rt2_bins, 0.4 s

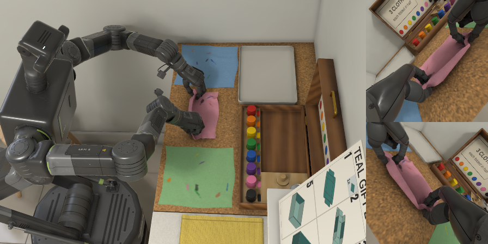R 523 102 15, 1 0 -100, 93 37 1, 1, tips 16 42 122, 23 57 124, 6 57 124, -10 43 56, -22 41 51. L 518 292 15, 1 -1 -100, -96 29 -1, 2, tips 16 -41 123, 23 -59 125, 6 -58 125, -10 -43 56, -22 -41 51. Base. Camera 713 -1015 1433, -12 63 -77, 99 10 -8

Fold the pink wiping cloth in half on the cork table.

0 130 128 139 128 121 128 254 128 128 128 128 127 128 128 128 128 128 128 128 128 128 128 131 128 139 129 123 129 255 128 128 128 128 128 128 128 129 127 128 128 128 128 128 128 128 128 128
